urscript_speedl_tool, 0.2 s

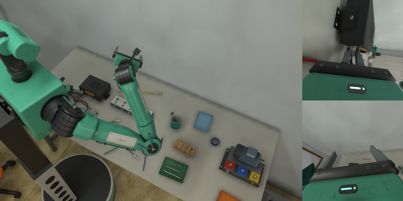R -91 870 917, 1 31 95, 93 34 -12, 110. L -497 1540 1190, 88 45 13, 47 -85 -24, 17. Base. Camera 2388, 2 81 59, 100 -2 0

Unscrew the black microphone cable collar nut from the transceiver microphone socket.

speedl(in_tool([0.000, 0.000, 0.000, 0.00, 0.00, 0.00]), a=5) # right
rq_move(0) # right
speedl(in_tool([0.001, -0.001, -0.001, 0.00, 0.00, 0.00]), a=5) # left
rq_move(190) # left
set_base([0.000, 0.000, 0.00])
